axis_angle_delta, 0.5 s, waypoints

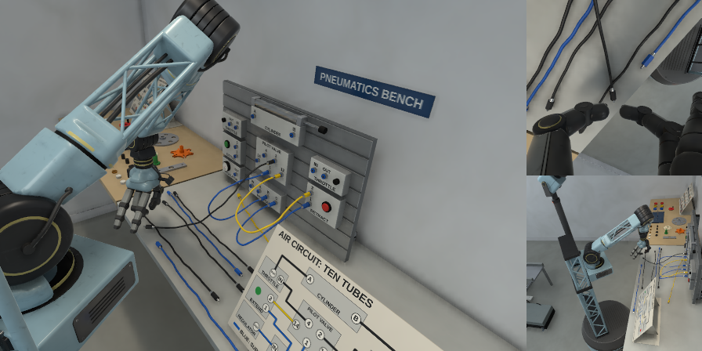R 583 170 80, -4 0 -100, -100 -2 4, 15, tips 0 -20 157, 30 125 157, 0 18 160, -30 124 157. Base. Camera -202 -471 769, 84 25 -49, 31 -95 5

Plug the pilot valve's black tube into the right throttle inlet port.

position: 0.5 -2.3 -7.1; rotation: 0.37 -0.02 -0.93 1.1; gripper: 1.5; thumb: 0.0 0.1 0.0; index: 0.0 0.0 0.0; middle: 0.0 0.0 0.0; ring: 0.0 0.0 0.0
base: 0.0 0.0 0.0
